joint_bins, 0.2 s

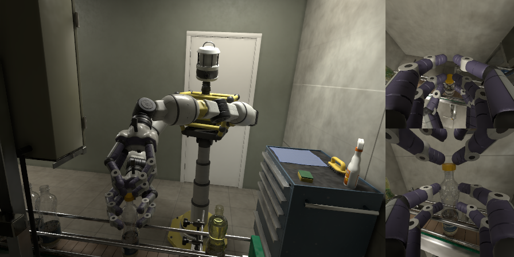R joints 61 1 -46 55 -152 17 -77, 1151 94 158, 84 53 -9, 53 -85 0, 44, tips 30 -35 233, 29 34 233, -29 31 233, -29 -31 233. L joints 104 -12 -117 23 -107 63 -23, 1169 105 285, 75 33 -57, 40 -92 0, 14, tips 29 20 235, 29 -20 235, -29 -20 235, -29 20 235. Torso joints 615. Camera 1649 486 632, -91 -33 -25, -36 93 6

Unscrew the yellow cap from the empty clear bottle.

127 128 129 131 126 130 129 37 128 128 128 128 128 128 128 128 128 128 128 128 135 139 129 150 127 124 131 53 128 133 128 128 123 128 128 120 128 128 138 127 128
